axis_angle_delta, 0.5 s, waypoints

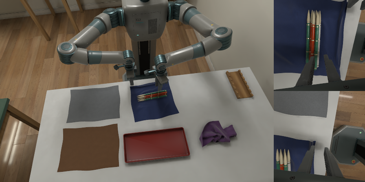R 438 -154 904, 0 0 -100, -100 2 0, 30. L 526 25 928, 0 0 -100, -96 -28 0, 29. Base. Camera 1136 -134 1934, -51 1 -86, 11 99 -6

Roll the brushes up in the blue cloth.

right position: 0.1 0.0 0.0; rotation: -0.01 0.02 1.00 2.5
left position: -3.2 4.8 0.9; rotation: 0.01 0.01 1.00 15.6
base: 0.0 0.0 0.0
